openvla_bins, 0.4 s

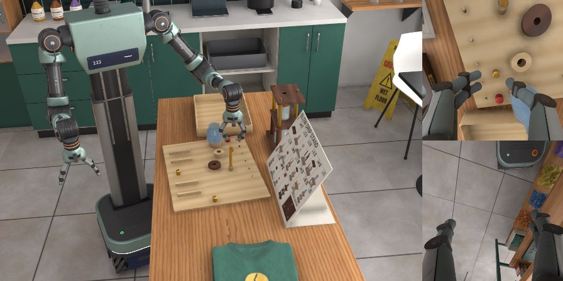R -534 147 1839, 4 83 55, 91 -25 32, 126, tips 0 -75 146, 12 74 147, -12 74 147. L 101 -14 2075, 4 84 55, -100 2 5, 41, tips 0 32 145, 12 -27 146, -12 -27 146. Base. Camera 1230, -4 -83 -55

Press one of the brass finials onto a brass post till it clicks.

128 128 128 128 128 128 255 128 128 128 128 128 128 128 128 128 119 145 149 128 128 128 85 128 133 130 128 123 129 128 123 129 128 128 128
